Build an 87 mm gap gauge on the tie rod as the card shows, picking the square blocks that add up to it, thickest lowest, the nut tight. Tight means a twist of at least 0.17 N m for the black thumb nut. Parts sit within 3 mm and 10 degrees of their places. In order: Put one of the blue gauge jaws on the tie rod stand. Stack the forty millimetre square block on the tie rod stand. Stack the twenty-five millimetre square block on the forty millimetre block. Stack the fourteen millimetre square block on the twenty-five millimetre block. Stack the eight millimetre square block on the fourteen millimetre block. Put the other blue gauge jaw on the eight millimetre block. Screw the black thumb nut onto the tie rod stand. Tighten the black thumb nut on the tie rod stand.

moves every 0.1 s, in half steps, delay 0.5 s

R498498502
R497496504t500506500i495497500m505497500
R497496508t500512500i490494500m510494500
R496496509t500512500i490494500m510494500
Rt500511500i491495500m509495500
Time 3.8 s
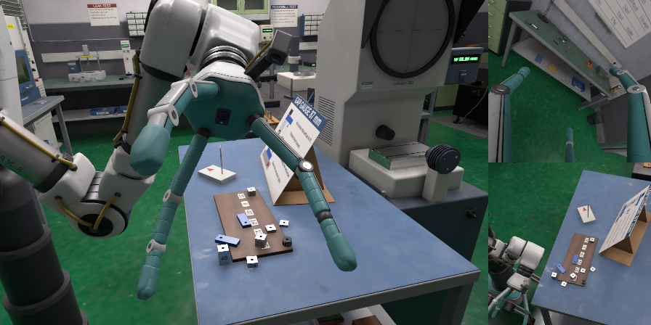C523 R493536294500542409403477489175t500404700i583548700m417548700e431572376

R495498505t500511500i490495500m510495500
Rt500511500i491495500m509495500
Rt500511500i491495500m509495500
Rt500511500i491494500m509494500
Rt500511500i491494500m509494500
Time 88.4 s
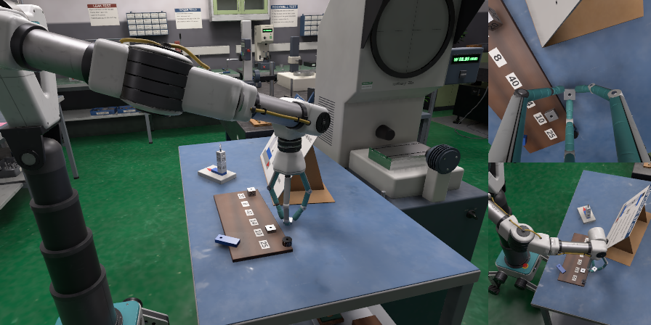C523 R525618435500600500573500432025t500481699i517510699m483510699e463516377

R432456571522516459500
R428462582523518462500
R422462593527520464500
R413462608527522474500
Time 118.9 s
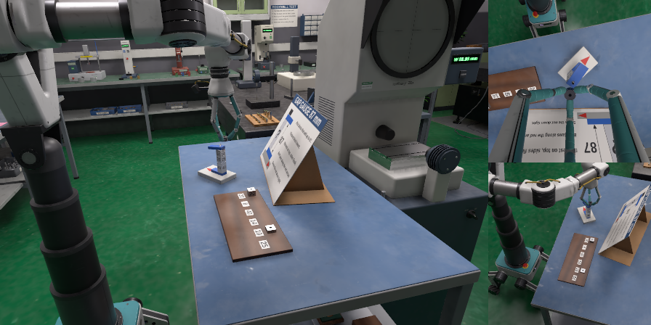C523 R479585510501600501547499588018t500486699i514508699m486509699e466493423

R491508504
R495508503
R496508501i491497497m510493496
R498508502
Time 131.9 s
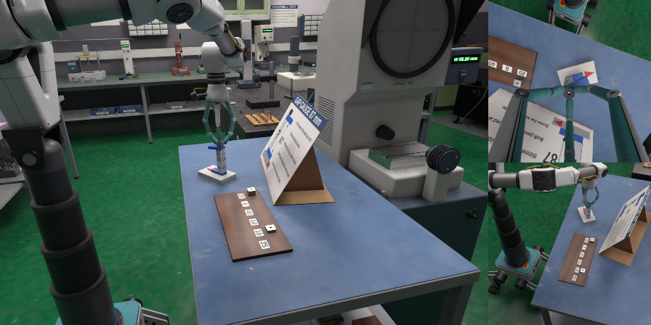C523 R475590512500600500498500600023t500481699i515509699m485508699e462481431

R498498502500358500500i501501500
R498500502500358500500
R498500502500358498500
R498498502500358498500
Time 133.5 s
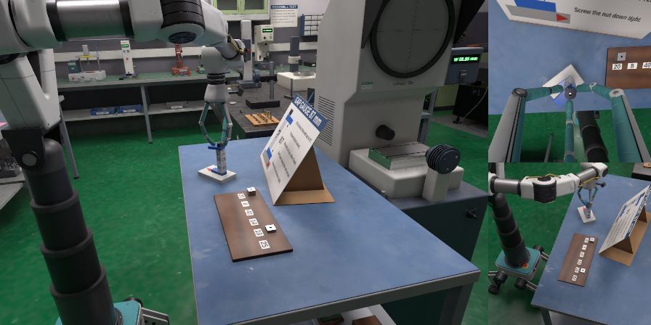C523 R475590512500600500486500401031t500478699i519511699m481511699e464492427

R498498502500360500500
R498498502500360500500
R498498502500360500500
R498500502500358500500
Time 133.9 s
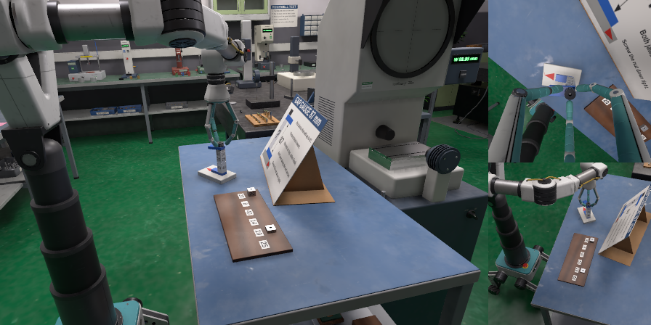C523 R475590512500600500571500429031t500478699i519511699m481511699e465494426

R498500502500358500500t500503500i498499500m502499500
R498498502500358500500t500505500i496498500m504498500
R498498502500366500500t500505500i496498500m504498500
R498498502498404500500t500505500i496498500m504498500
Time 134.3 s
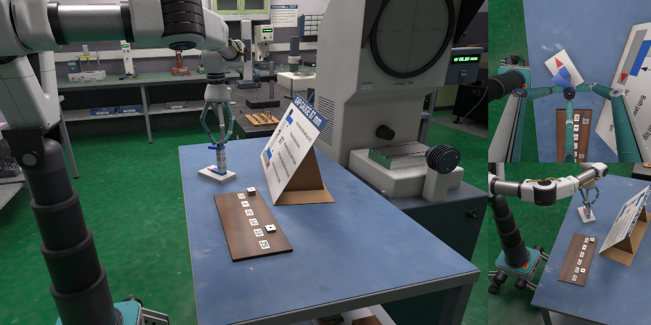C523 R475590512500600500600500504031t500478699i519511699m481511699e465495426

R498498502498456500500t500501500i496498500m504497500
R498498502500526500500t500499500i496498500m504497500e500496502
R498498502500584500500i496497500m500500499
R498498502500622500500t500506498i496498498m505498498
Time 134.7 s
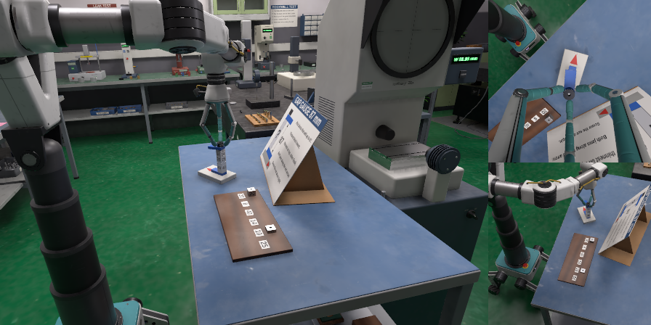C523 R475590512500600500566500575023t500482700i516509699m484509699e465497425

R498500502500636498500t500511497i490495496m510494496
R498498502500640498500t500513496i486493494m515490494
R498498502500642500500m514489495
R498498502500642500500m513489495e499488506
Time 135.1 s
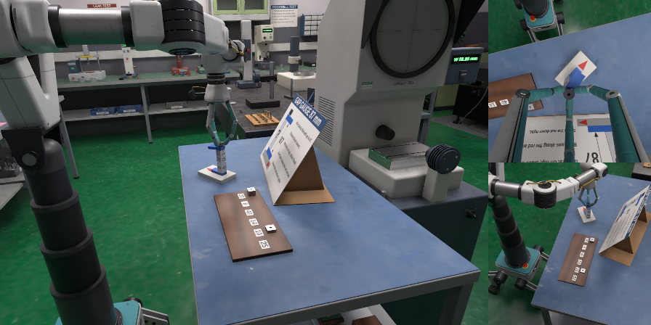C523 R475590512500600500558500581021t500482700i514508700m486508700e465497426

R498498502500642500500
R496498501500640500500
R495498503500640500500
R495498503500642500500
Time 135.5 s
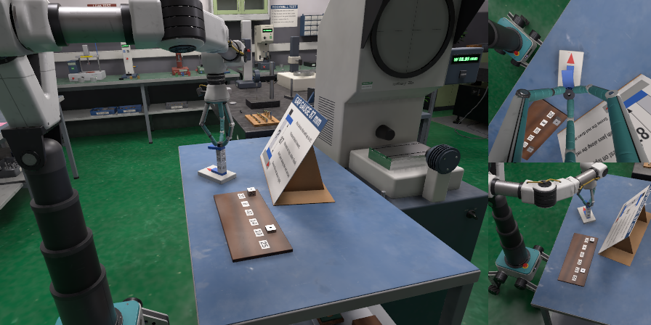C523 R475590512500600500599500517018t500484699i513507699m488510699e465496426

R495496503500642498500m512488495
R495496503500642498500
R495496503500640500500
R495498503500640500500
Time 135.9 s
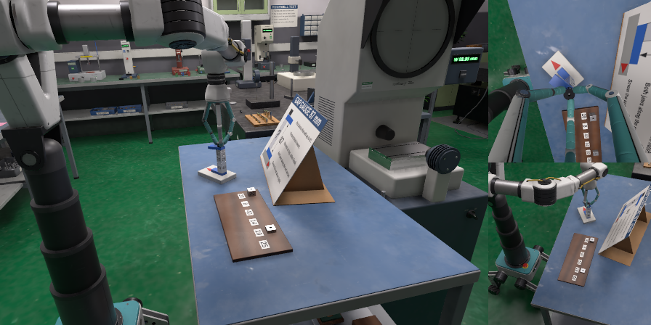C523 R475590512500600500579500439017t500485699i513507699m488510699e465494426

R495498503500642500500e497484504
R495496505500642498500m512487494
R497496506500642498500
R497496506500642500500
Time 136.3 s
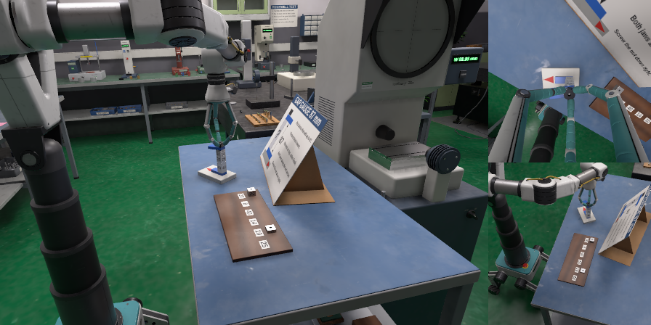C523 R475590512500600500509500400017t500485699i513507699m488510699e464492427

R497496506502642500500
R497496506502642500500
R497496506500640500500i486494495m511486495
R497496506500640500500
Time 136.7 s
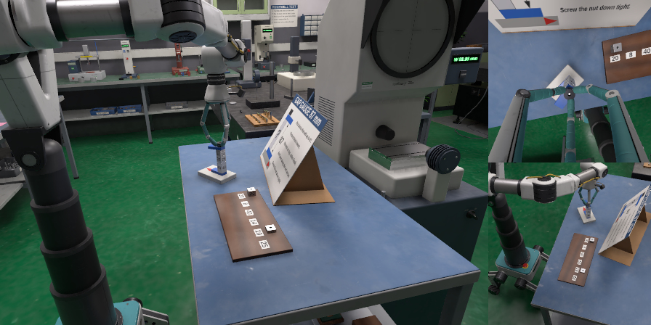C523 R475590511500600500433500425017t500485699i513507699m488510699e464489428

R499496504500642500500
R499496504500642498500
R499496504500642498500
R499496504500640500500e494478509
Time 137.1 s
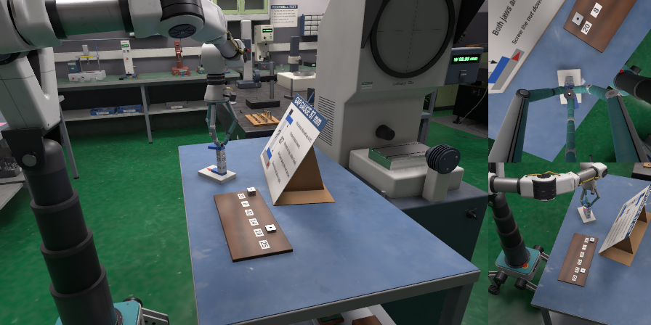C523 R475590511500600500400500498017t500485699i513507699m488510699e464488428

R499496504500634500500
R500496502500596500500
hold
hold
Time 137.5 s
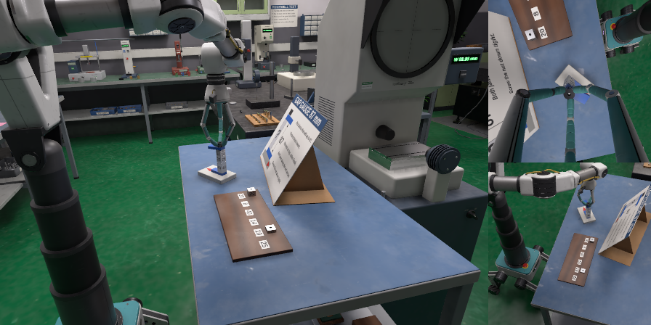C523 R475590512500600500431500572017t500484699i513507699m488509699e463485430

R500496502500506500500
hold
hold
hold
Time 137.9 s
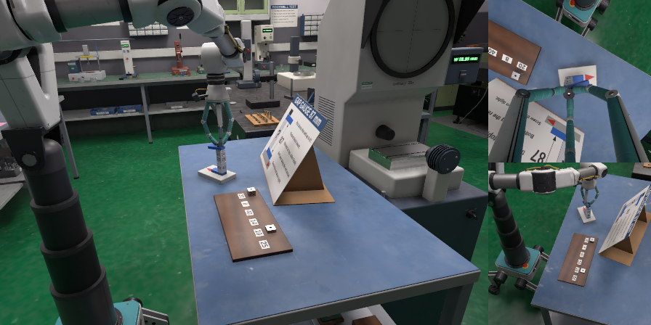C523 R475590512500600500492500600017t500484699i513506699m488509699e462482431

Rt500506498i493498498m506494497
Rt500499500i500500501m500500501
R500496502500502498500i501500500m499500500
Rt500499500i501501500m498501500
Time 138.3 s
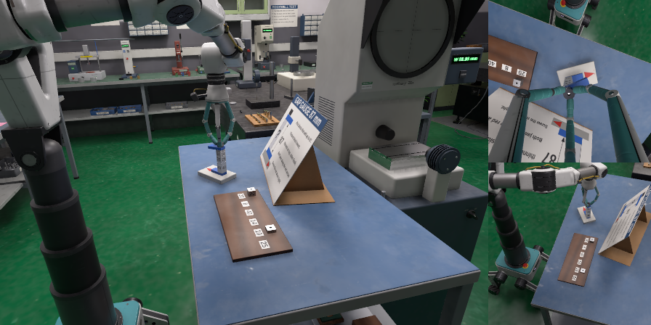C523 R475590512500600500497500600017t500484699i513506699m488509699e462482431

R498500502t500499500i501501499
R496500501500492500500t500498500i502501499m497501500
R496500501500454500500t500496500i504503500m495502500
R496500501500410500500t500497500
R498498502500378500500m497501500
R498498500498364500500i501501500
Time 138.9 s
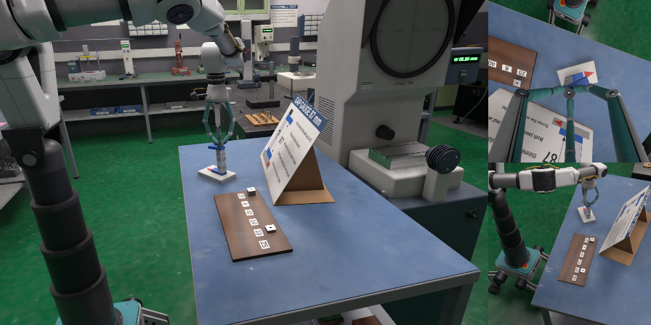C523 R475590512500600500498500600022t500481699i515508700m486510700e462481431

R498498502498360500500
R498500502498358500500
R497500504500358500500
R498498502500358500500
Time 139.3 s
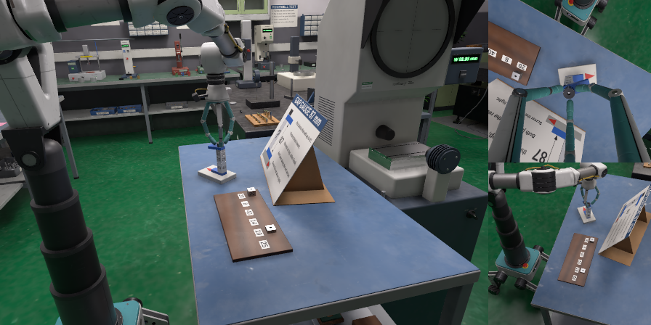C523 R475590512500600500467500595031t500478700i519510699m481512700e463483430

R496498501500358500500
R496498501500358500500
R498498502500358500500
R498498500500360500500e501508496
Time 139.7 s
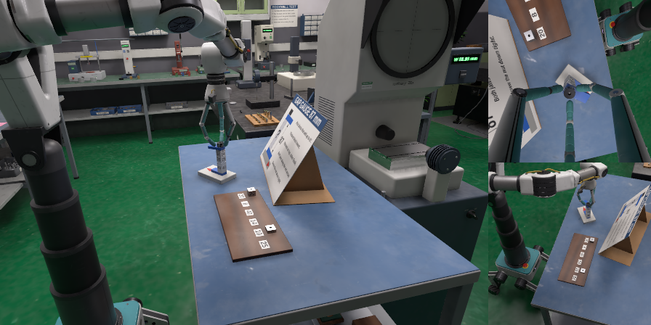C523 R475590512500600500409500541032t500478700i519511699m481512700e464487429

R498498502500360500500
R498498502500358498500
R497496504500358500500
R498498502500358500500
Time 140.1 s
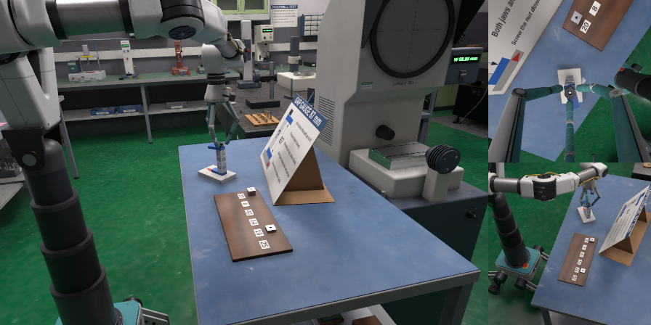C523 R475590512500600500408500461032t500478700i519511699m481512700e464490428

R498500500500360500500
R498500502500360500500
R498498502500358498500
R498498502500358500500e502506502
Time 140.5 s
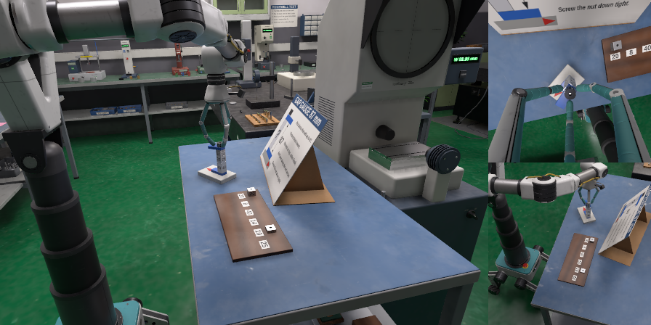C523 R475590512500600500466500406032t500478700i519511699m481512700e464491427

R496498501500358500500
R498498502500358500500
R496500501500358500500
R498498502500358500500
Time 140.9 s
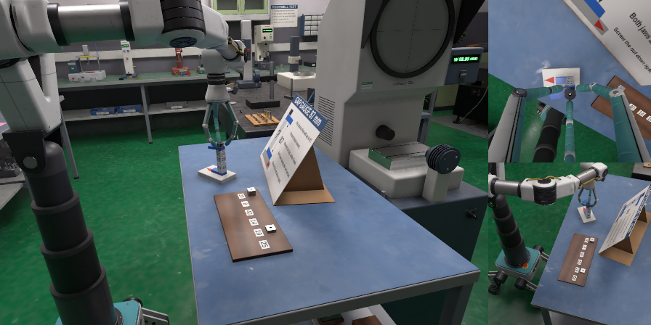C523 R475590512500600500546500411032t500478700i519511699m481512700e465494426

R498498502500360500500
R498498502500360500500t500503500i498499500m503498500
R498498502500358500500t500505500i496498500m505497500
R498498502500366500500t500505500i496498500
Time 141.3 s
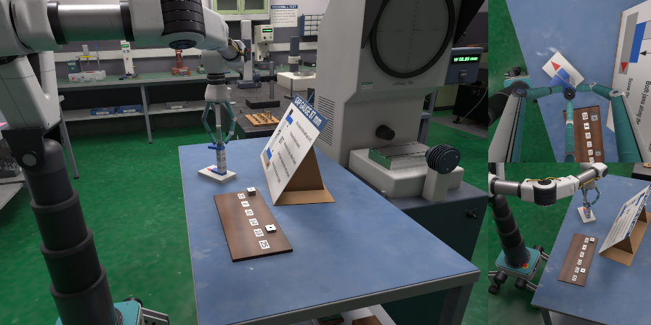C523 R475590512500600500599500484032t500478700i519511699m481512700e465495426

R498498502500404498500t500505500i496498500m505497500
R498498502500456498500t500501500i496498500m505497500
R498498502498526500500i496498500m501499500
R498498502498584500500i499500500
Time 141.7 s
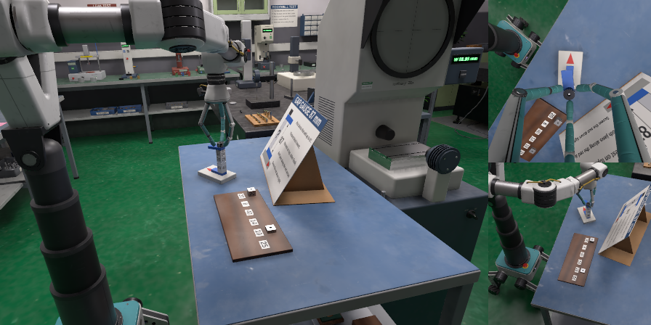C523 R475590512500600500585500552029t500480700i518510699m482511700e465497426

R498500502500622500500t500506498i495497498m507496497e499492504
R498500502500636500500t500511497i490495496m512492495
R498498502500640500500t500513496i487493495m515488494
R495498503500642500500i487493495
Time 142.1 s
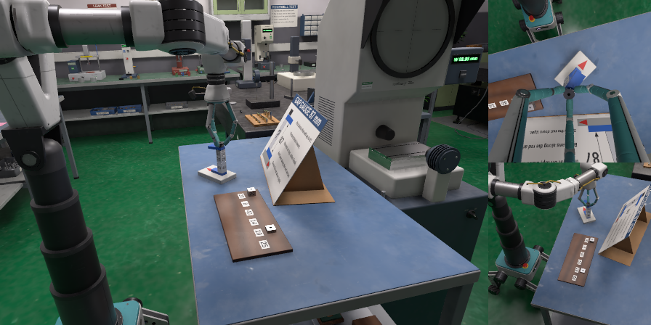C523 R475590512500600500553500585021t500482700i514508700m486508700e465497425

R495498503500642500500
R495498503500642498500m513487494
R495498503500640498500
R495496503500640498500e500488502
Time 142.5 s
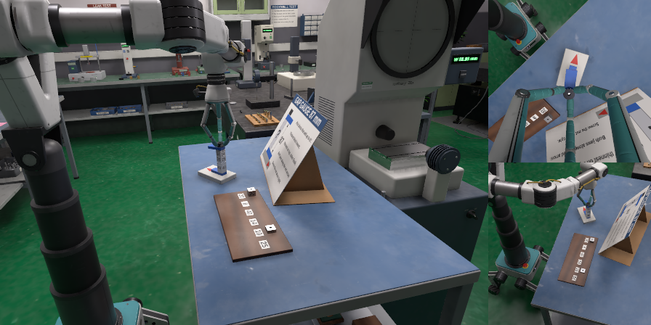C523 R475590512500600500596500527018t500484699i512508699m488509700e465496426

R495496503500640500500
R495496503500642500500
R495498503500642500500
R495496503500642498500
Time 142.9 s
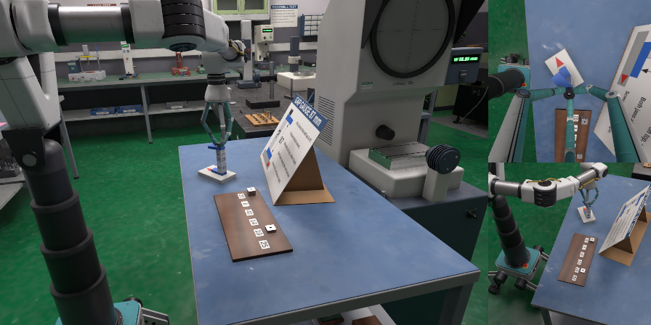C523 R475590512500600500590500456017t500484699i512508699m487509700e465495426

R495496505500642498500i488491495m512486494
R497496506502642498500e498484502
R497496506502640500500
R497496506502640500500
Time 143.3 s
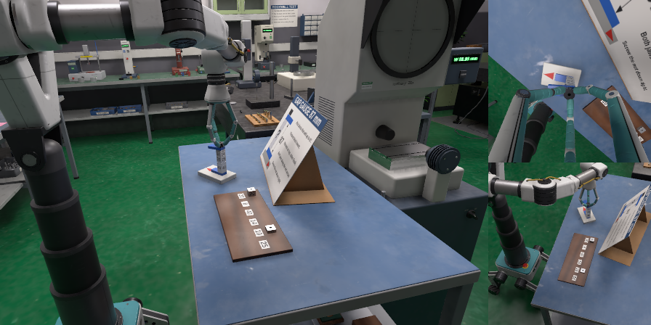C523 R475590511500600500530500404017t500484699i512508699m487509700e464493427

R497496506500642500500
R499496506500642500500
R499496506500642500500
R499496504500642500500
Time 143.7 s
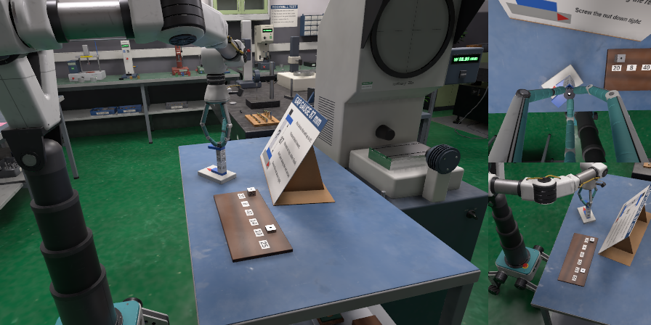C523 R475590511500600500450500414017t500485699i512508699m487509700e464491427

R499496504500642498500i487493495m511485494
R499496504500642498500
R499496504500640498500
R499496504500640500500
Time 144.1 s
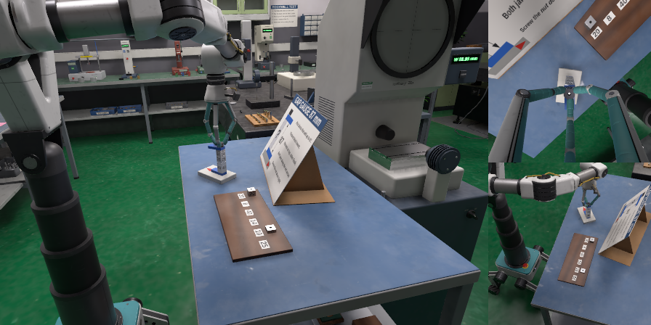C523 R475590511500600500403500478017t500484699i513507699m488509699e464489428

R500496502500642500500
R500496502500634500500
R500496502500596500500
R500496502500552500500i489493495
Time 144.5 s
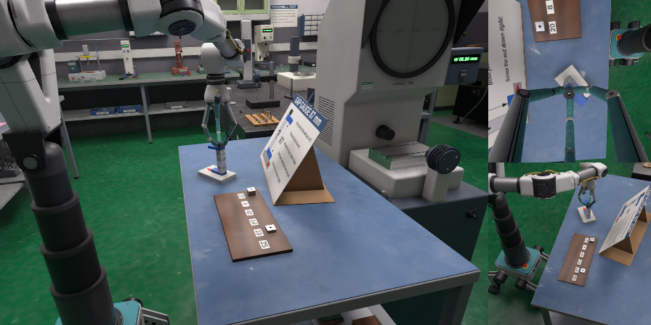C523 R475590512500600500417500556017t500484699i512507699m488508699e463486429

hold
hold
hold
hold
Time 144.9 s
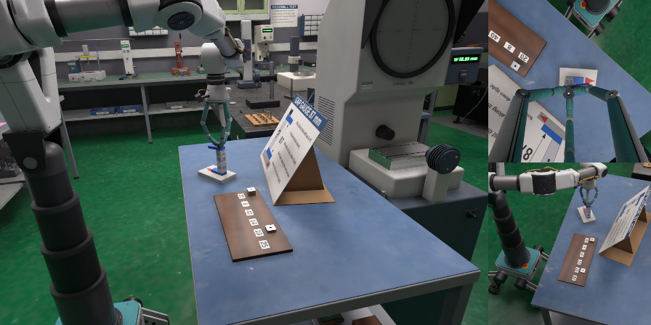C523 R475590512500600500482500598017t500483699i512507699m487507700e462483431

R498496500500502498500t500506498i495496498m506493497
Rt500499500i499500500m500500501
Ri501501500m499500500
R498496502500494500500t500499500i501501500m498500500
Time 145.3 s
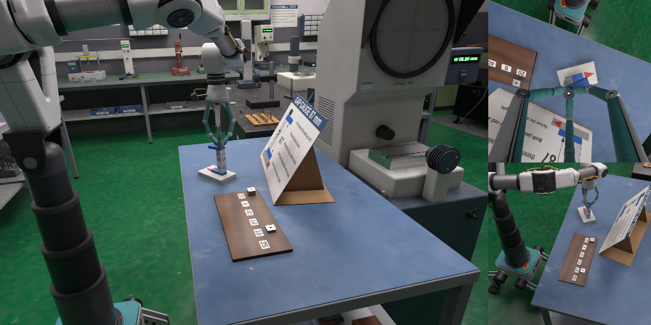C523 R475590512500600500497500600017t500483699i512507699m487507699e462483431

R498498502500456500500t500498500i501501499m498500499
R498498502500412500500t500497500i502501500m498501500
R498500502500378500500t500496500i504502500m495503500
R498500502498364500500t500498500i504502500m496503500
R496500501498362500500i503501500
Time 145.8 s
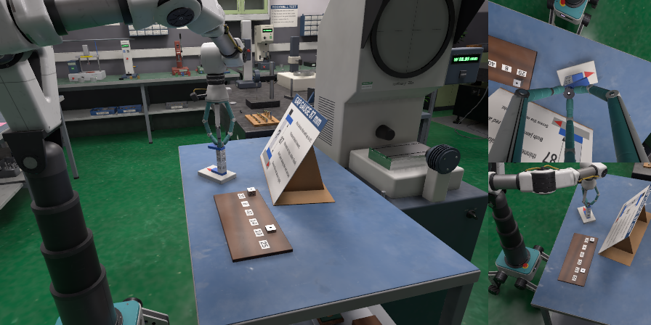C523 R475590512500600500497500600021t500482700i514509699m486508700e462483430

R495498503500360500500
R496498501500360500500
R498498502500360500500
R500498500500362500500
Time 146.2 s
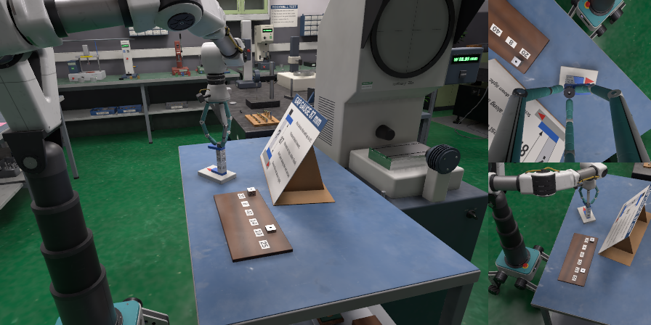C523 R475590512500600500434500575031t500478700i518511699m481511700e463486429

R498498502498362500500
R498498502500360498500
R496498501500360498500
R496500501500360500500e501508496
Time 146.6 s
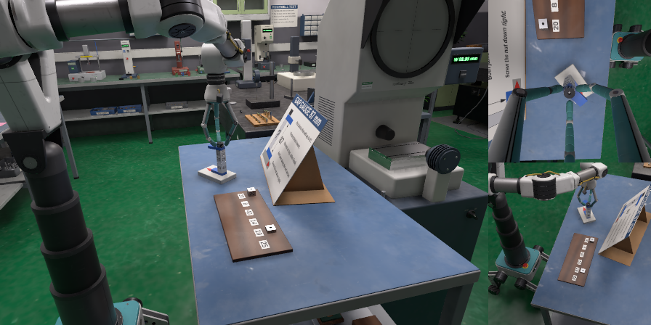C523 R475590512500600500401500513031t500478700i519511699m480511700e464489428

R498500502500360500500
R497498504500360500500
R498496502500360500500
R498498502500360500500
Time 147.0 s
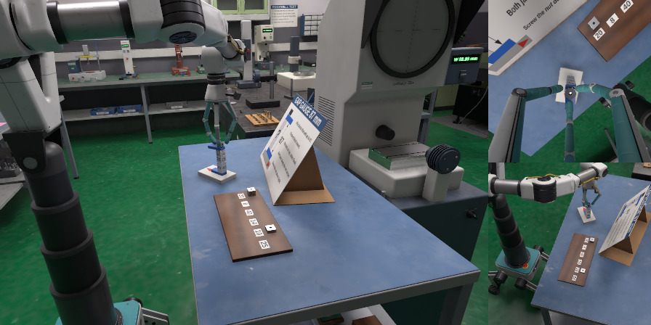C523 R475590512500600500429500430031t500478700i519511699m480511700e464492427

R498498502500360500500
R498498502500360500500
R498498502500360500500
R498500502500360498500
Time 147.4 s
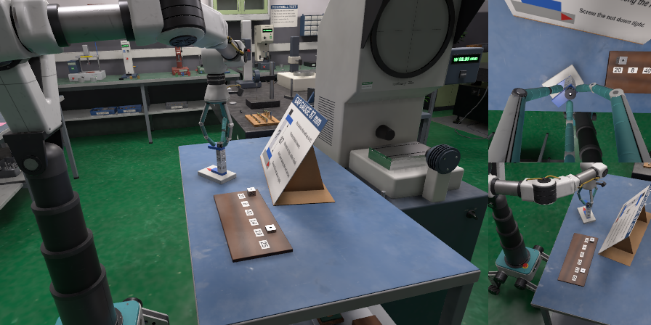C523 R475590512500600500492500400031t500478700i519511699m480511700e465493427

R498498502500360498500
R496498501500362500500e500504500
R498498500498362500500
R498498502498360500500
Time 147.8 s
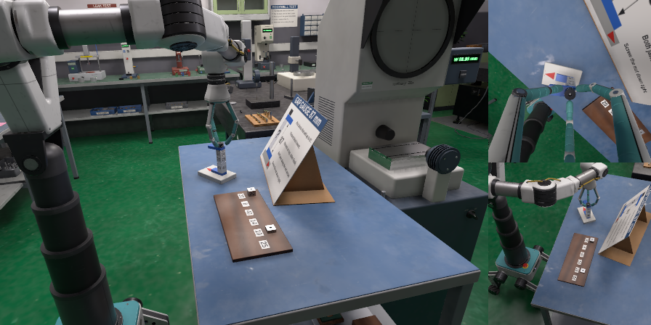C523 R475590512500600500567500426031t500478700i519511699m480511700e465496426

R498500502500360500500t500503500i498499501m503498500
R498498502500360500500t500505500i496498501m505497500
R498498502500368500500t500505500i496498500
R498498502500406500500t500505500i495497500m505497500
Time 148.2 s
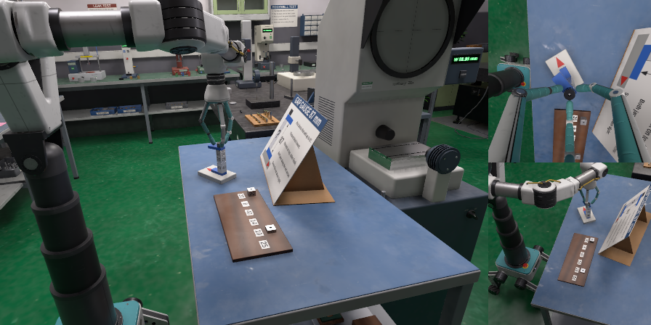C523 R475590512500600500600500498031t500478700i519511699m480511700e465496426

R498498502500448500500t500501500i495497500m505497500
R498498502i495497500m501500500
Rt500506498i495497497m506497497
R498500502t500515495i485491493m516492493
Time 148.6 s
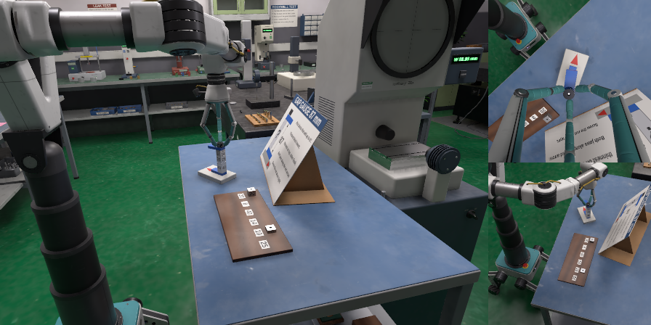C523 R475590512500600500571500571023t500482700i516509700m484509700e465498425

R498502502498508500500t500517494i482489492m520489492
R498502502500542500500
R498500502500582500500i482488493
R498500502500610500500t500517495i481487492m519487492
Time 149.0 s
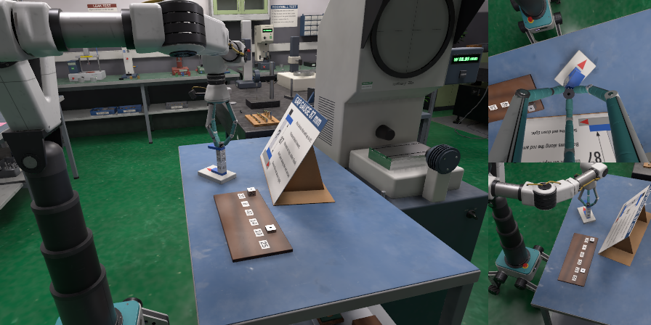C523 R475590512500600500553500585019t500483700i513508700m486508700e465498425

R498500502500622500500t500519494i478486490m521485491
R497500504500626500500t500519493i477486489m521484490e499490506
R495500503500628500500t500521492i475484488m524482488
R495500503500628500500
